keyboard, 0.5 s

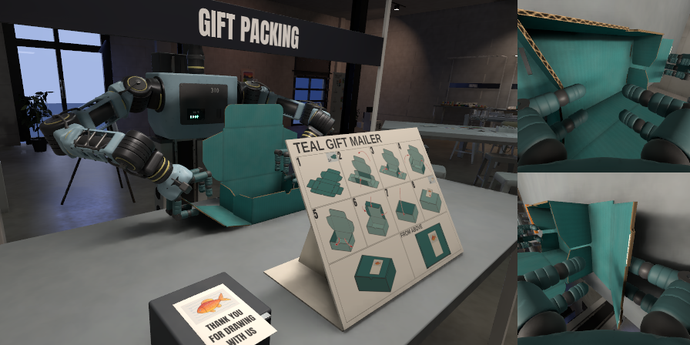R -133 293 773, 58 68 45, -54 73 -42, 38, tips 19 -27 111, 19 28 112, -19 27 112, -19 -27 111. L 85 269 940, -54 73 -42, -57 -68 -46, 38, tips 19 27 112, 19 -27 111, -19 -27 112, -19 27 111. Base. Camera 349, 1 26 97, 100 -3 0

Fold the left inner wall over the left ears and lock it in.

R> d32 r47 w26 i3 l3 x1 L> z2 index 0 1 1
